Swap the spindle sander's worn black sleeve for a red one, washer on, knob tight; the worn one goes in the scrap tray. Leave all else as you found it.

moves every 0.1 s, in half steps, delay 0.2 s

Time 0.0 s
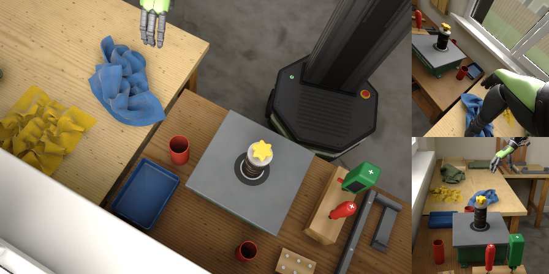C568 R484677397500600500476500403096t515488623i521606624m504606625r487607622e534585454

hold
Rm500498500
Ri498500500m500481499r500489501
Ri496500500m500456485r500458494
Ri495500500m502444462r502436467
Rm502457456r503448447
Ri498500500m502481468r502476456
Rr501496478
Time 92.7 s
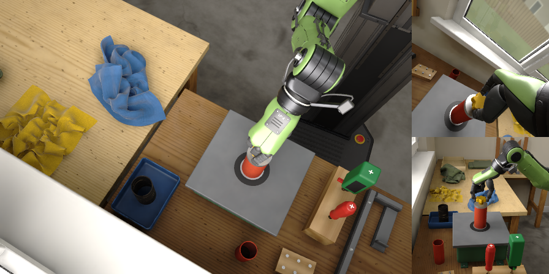C568 R540679317494600503437499422021t516522624i514570625m506545563r490543556e575668396

R506494494t491497500i501501500
R504494496500500500500t491497499i501502500
R502494500t495497499i500503500
R500494502500502500500t500491499i500510499m500499504r500498504
R500498502t504485500i499517500m500499506r500499505
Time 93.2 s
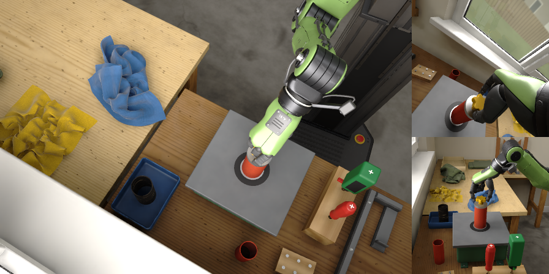C568 R541679316494600504437499423025t510519624i516573626m506545563r490543556e574668395

R500502500500500500500t505483501i499519500m500500507r500499505
R500496498500502500500t504489501i499511500m500500506r500499505
R498482500500506498500t503495500m500500505r500499505
R494470500496514496500m500499504r500499504
R490468501494520492500
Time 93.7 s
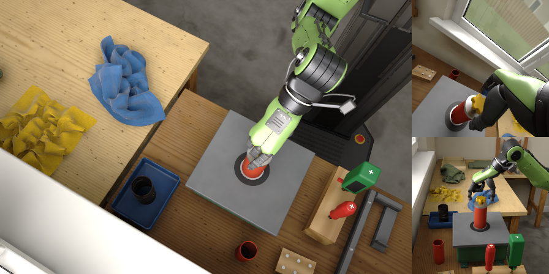C568 R541678317495600504436499423053t513501624i515593626m506544570r490542562e574668395

R488470501491526490500i500501500
R486470501489530491500
R484472501487532489500
R484474501487532489500
R484478503485532491500
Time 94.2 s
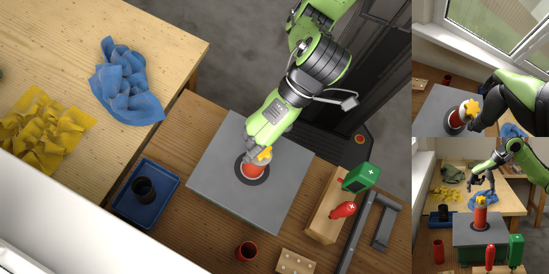C568 R539670317501600498423499437053t515500624i515593626m506543574r490541566e570666392

R484480505485532491500
R484480505483532491500
R484478503482530493500
R484480503482530493500
R484480503480528493500
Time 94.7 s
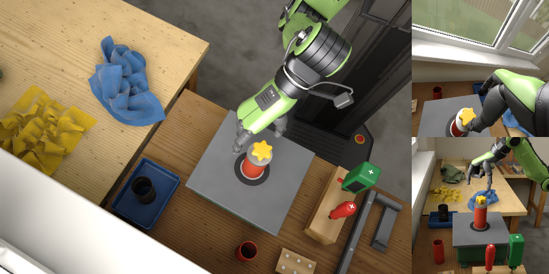C568 R535664317507598483408500462054t515500624i515594626m506543574r490541566e565664392

R482480503478528495500
R482480503478526495500
R484482503478524497500
R484482503480520497500
R488484503484516499500
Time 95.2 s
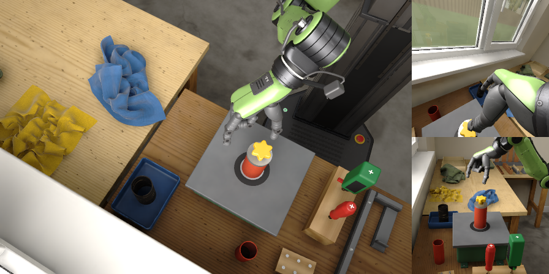C568 R530659317505593463401500487054t515500624i515594626m506543574r490541566e561662395

R492484502488510499500
R496490500494506500500
R498496500498502500500
R500500500
hold
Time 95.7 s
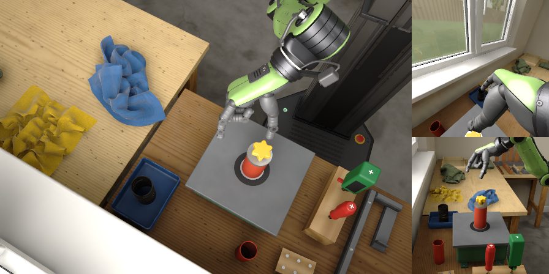C568 R528655317501587451400501499054t515500624i515594626m506543574r490541566e558661398

hold
hold
hold
hold
hold
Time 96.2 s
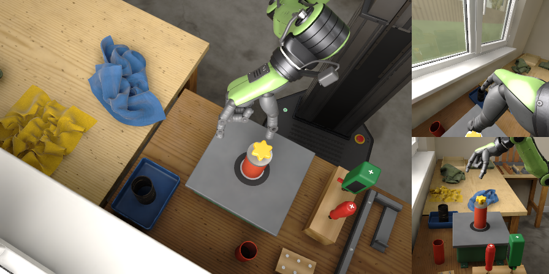C568 R528655317501587451400501499054t515500624i515594626m506543574r490541566e558661398

hold
hold
hold
hold
hold
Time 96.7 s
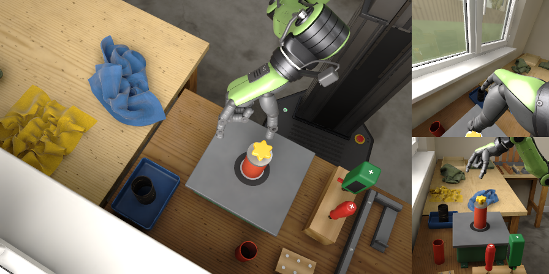C568 R528655317501587451400501499054t515500624i515594626m506543574r490541566e558661398

done
